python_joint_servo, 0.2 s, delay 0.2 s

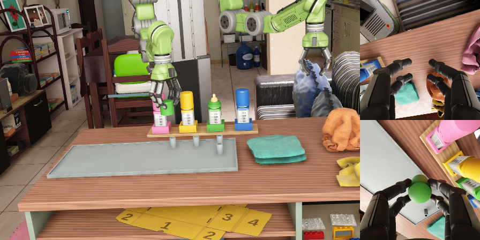R joints 6 -22 70 68 116 152 -7, 459 -239 161, 1 -1 -100, -45 89 -1, 31, tips 19 -24 146, 18 23 146, -18 23 146, -18 -24 146. L joints 16 3 73 36 60 -148 -85, 539 331 217, -1 0 -100, 62 79 0, 34, tips 18 25 146, 18 -25 146, -18 -24 146, -18 24 146. Torso joints 754. Base. Camera 2003 -631 594, -92 26 -30, 30 95 -8
right.servo_j([0.106, -0.390, 1.217, 1.180, 2.024, 2.653, -0.119])
right.gripper.move(0.031)
right.move_thumb(0.019, -0.024, 0.146)
right.move_index(0.018, 0.023, 0.146)
right.move_middle(-0.018, 0.023, 0.146)
right.move_ring(-0.018, -0.024, 0.146)
left.servo_j([0.282, 0.055, 1.274, 0.632, 1.041, -2.575, -1.477])
left.gripper.move(0.034)
left.move_thumb(0.018, 0.025, 0.146)
left.move_index(0.018, -0.025, 0.146)
left.move_middle(-0.018, -0.024, 0.146)
left.move_ring(-0.018, 0.024, 0.146)
torso.move(0.754)
base.move(0.000, 0.000, 0.000)

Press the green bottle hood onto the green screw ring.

right.servo_j([-0.181, -0.462, 1.345, 1.174, 1.878, 2.823, 0.017])
right.gripper.move(0.016)
right.move_thumb(0.019, -0.012, 0.143)
right.move_index(0.018, 0.006, 0.141)
right.move_middle(-0.018, 0.005, 0.140)
right.move_ring(-0.018, -0.005, 0.140)
left.move_index(0.018, -0.026, 0.146)
left.move_middle(-0.018, -0.025, 0.146)
